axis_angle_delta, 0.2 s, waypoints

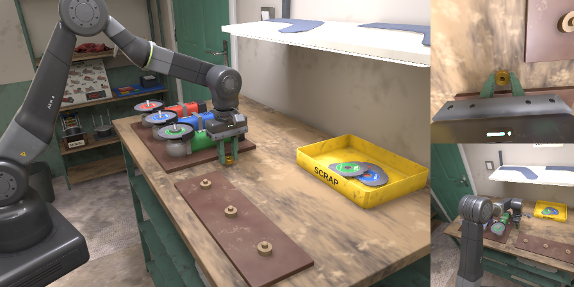R 568 -267 27, 0 0 -100, -95 32 0, 30. Base. Camera -54 -884 474, 62 67 -42, 71 -70 -7

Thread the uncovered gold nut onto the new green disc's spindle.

position: 0.0 0.0 9.0; rotation: -0.87 0.09 -0.49 0.5; gripper: 0.0
base: 0.0 0.0 0.0
